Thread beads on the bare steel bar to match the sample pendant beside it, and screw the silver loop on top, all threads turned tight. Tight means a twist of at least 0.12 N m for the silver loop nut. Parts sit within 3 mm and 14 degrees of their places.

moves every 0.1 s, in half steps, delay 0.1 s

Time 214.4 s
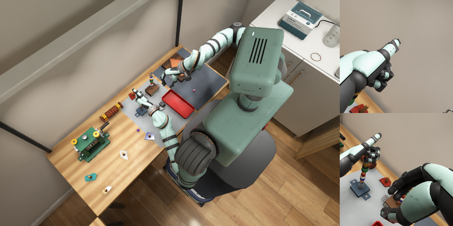C566 R503738393485593466409500541021t513522604i520556605m506556605e586706449 L472746392503501600600500497000t555420567i519456557m505458554e519756279

L524496496502530500500i500500496m500499495
L524494496502528500500i500500496
L524494494500528500500m500499495
L523496492500528500500i501499496
L523496492502528500500m500498495
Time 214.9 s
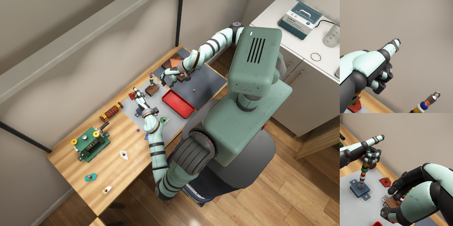C566 R503738393485593466409500541021t513522604i520556605m506556605e586706449 L475746390532501595595500468000t555420567i519457554m505459550e497749269

L523496490502526500500i500499496m500498495
L523496488500526500500
L523496488500526500500i500499496m500498495
L523496486500526500500
L521496484500526500500i501499496m500498495
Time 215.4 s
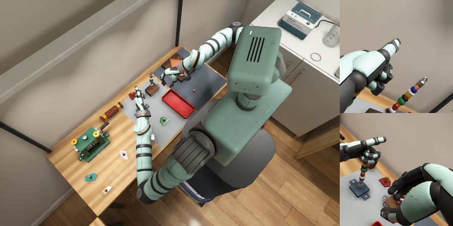C566 R503738393485593466409500541021t513522604i520556605m506556605e586706449 L478746388558500582582500442000t555420567i519457553m505461548e482739267

L521496482500526500500
L519496481500526500500i500499496e474480504
L517496481500524500500i500499496e476482506
L514496479500524500500i500499496
L514496477500524500500i500499496
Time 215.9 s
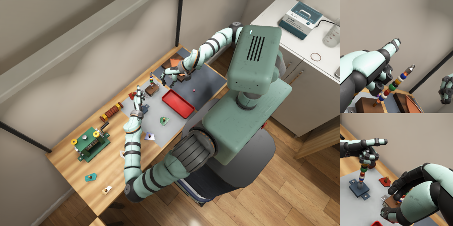C566 R503738394485593466409500541021t513522604i520556605m506556605e586706449 L480746385579500562562500421000t556420567i519458552m505461546e471732269

L512496477500524500500
L512496477500524500500i500499496
L510496477500524500500
L508496475500524500500i500499496
L506498475500524500500
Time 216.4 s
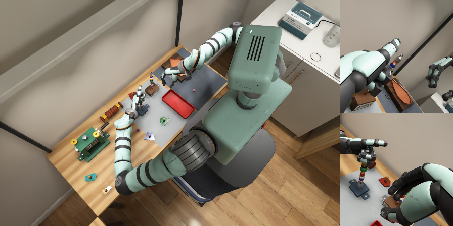C566 R503738394485593466409500541021t513522604i520556605m506556605e586706449 L482745382593500536536500407000t556420567i519459550m505461546e463726276

L506498475500524502500
L504498476500524502500i501499496
L502498476500522500500
L501496484500512500500
L499498492i500498496m500497496
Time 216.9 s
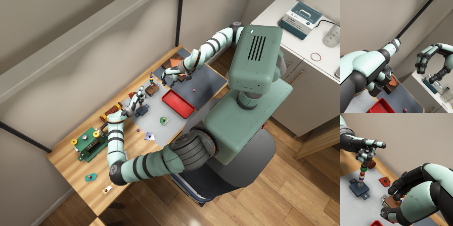C566 R504738394485593466409500541021t513522604i520556605m506556605e586706449 L482745378599500510510500401000t556421567i520460549m505462545e459722284

L500498494i500499500m500499500
Li499500507m500498513
L500498494i499495518m500493524
Li500493517m500491522
L502498496500498500500t498499500i501492513m499493515
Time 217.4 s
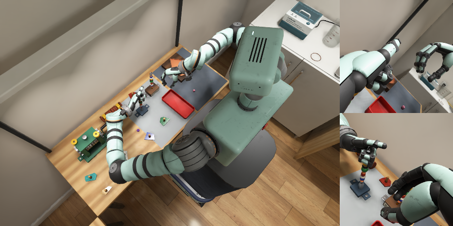C566 R503737393485593466409500541021t513522604i520556605m506556605e586706449 L482745378599500511511500401000t555420567i518459561m505459561e459722284

Li501493508m499496507
Li500495506
Li500498502m500499501
Li500502498
L504496500i500503497
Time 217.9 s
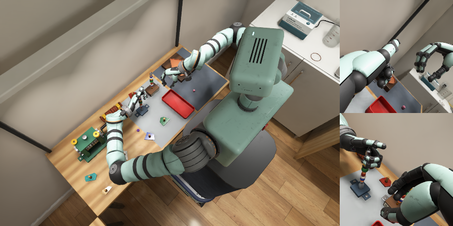C566 R503737393485593466409500541021t513522604i520556605m506556605e586706449 L481746378599500511511500401000t554420567i519450572m504453572e459722284

Lt498499500i500503497
hold
L502498500
L500496502500494500500
L496496504500484500500
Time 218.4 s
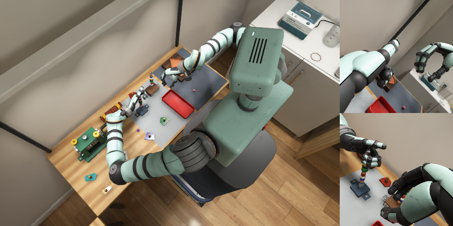C566 R503737393485593466409500541021t513522604i520556605m506556605e586706449 L481745378599500512512500401000t554420567i519453569m504453572e459722283

L499496508500468500500
L501496514500454500500
L503496516500446500500t501500500m499500500e544538447
L503498516500442500500i501501500
L499498514502442500500
